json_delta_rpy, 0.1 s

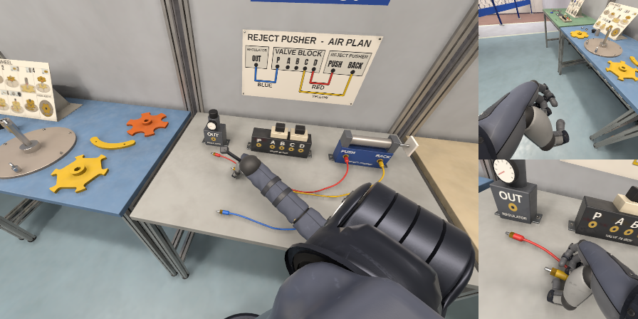R 536 -424 0, 38 18 -91, 42 -91 0, 14, tips 18 26 106, 17 67 107, 6 43 75, -10 40 66, -22 39 60. L 437 386 238, 28 -52 -80, -82 -57 8, 14, tips 17 -26 107, 17 -68 108, 7 -43 74, -10 -40 66, -21 -39 60. Base. Head -42 45. Camera 109 -52 635, 52 -47 -71, -67 -74 0

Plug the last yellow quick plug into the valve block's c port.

{"right": {"position": {"x": 0.3, "y": 0.3, "z": -0.5}, "grip": 0.16}}
